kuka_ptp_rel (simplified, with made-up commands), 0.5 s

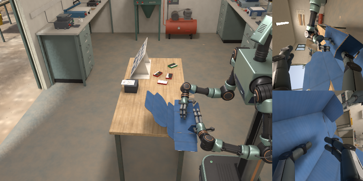R joints 2 -1 100 54 -94 -61, 441 -38 834, 6 82 -57, 33 53 79, 33, tips 0 -24 144, 12 26 147, -12 26 146. L joints -13 25 112 104 -72 -81, 385 106 937, 17 -98 -13, -2 13 -99, 126, tips 0 75 146, 12 -74 147, -12 -74 147. Torso joints 702. Base. Camera 619 1271 1955, 11 -82 -56, -99 -10 -4

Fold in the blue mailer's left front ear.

R: GRIP(69.8)
L: PTP_REL {A1 0.27, A2 -0.67, A3 -0.39, A4 -0.56, A5 -0.37, A6 -0.07}
